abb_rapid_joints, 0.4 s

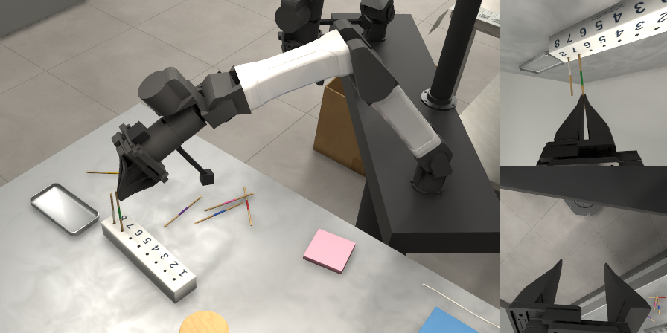R joints 53 32 68 79 92 50, 270 27 106, 4 0 -100, -5 100 0, 75. L joints -11 40 68 15 100 5, 665 445 127, 78 33 -53, -38 93 3, 3. Camera 499 1192 885, -5 -73 -68, -100 4 4
T_ROB_R: MoveAbsJ [53.1,31.6,68.3,78.8,91.8,50.2], vmax, fine, tool0;
T_ROB_R: g_MoveTo 75.0;
T_ROB_L: MoveAbsJ [-11.1,40.0,67.6,15.1,100.1,4.7], vmax, fine, tool0;
T_ROB_L: g_MoveTo 2.8;

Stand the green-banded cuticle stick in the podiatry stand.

T_ROB_L: MoveAbsJ [-11.1,40.1,69.0,13.6,100.1,4.7], vmax, fine, tool0;
T_ROB_L: g_MoveTo 0.0;
